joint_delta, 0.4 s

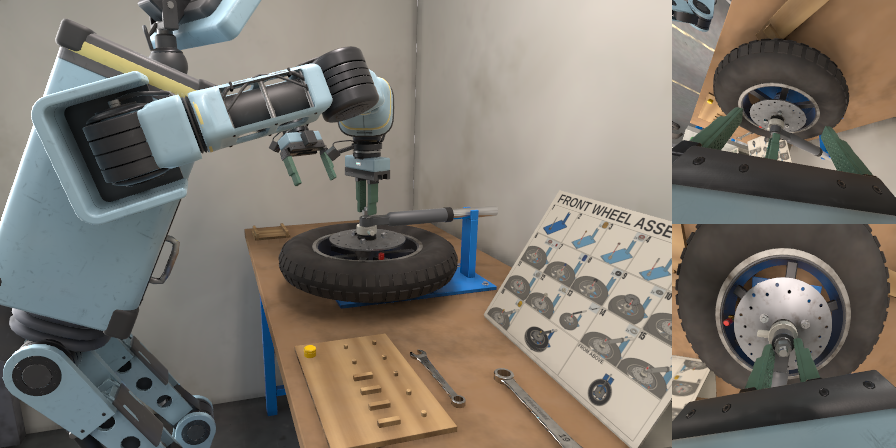R joints 130 -2 -109 72 111 -76 50, 514 61 205, 0 1 -100, -34 94 1, 28. L joints 111 71 -76 130 96 -68 -2, 427 218 259, 24 -44 -86, 88 48 0, 110. Torso joints 422. Base. Camera 158 -994 449, 25 94 -25, 97 -26 -2

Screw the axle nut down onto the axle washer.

R488508533505468476020500 L507500506501506494502500 T496 B500500500
